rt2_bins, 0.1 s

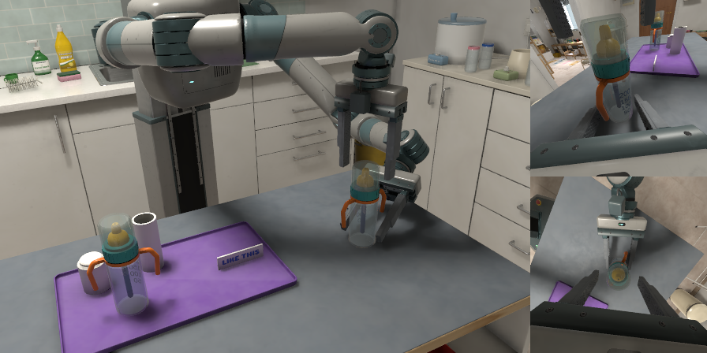R 735 -60 179, 0 0 -100, 100 10 0, 92. L 736 -61 32, 16 -90 -41, -98 -18 0, 71. Base. Camera 1229 -753 563, -68 59 -43, 67 74 -4

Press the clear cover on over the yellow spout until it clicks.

0 124 128 142 128 128 128 64 127 135 131 128 128 128 112 128 128 128
